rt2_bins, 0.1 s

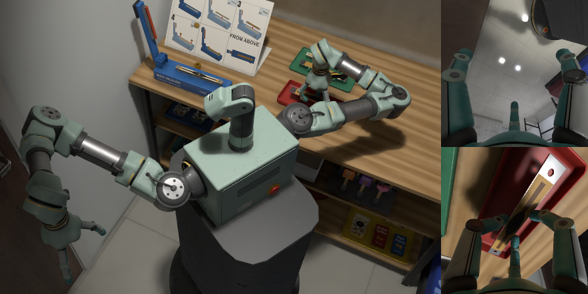R 215 -507 839, -1 -8 -100, -43 90 -6, 46, tips 0 -20 146, 31 19 147, -31 19 146. L 47 502 1051, 0 0 -100, 0 -100 0, 142, tips 0 82 147, 71 -41 147, -71 -41 147. Camera -587 496 2187, 49 -34 -80, -57 -82 1

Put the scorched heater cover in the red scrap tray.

0 128 128 122 127 128 128 199 128 128 128 128 128 128 128 128 128 128 128 128 128 128 128 0 128 128 128 128 128 128 128 128 128
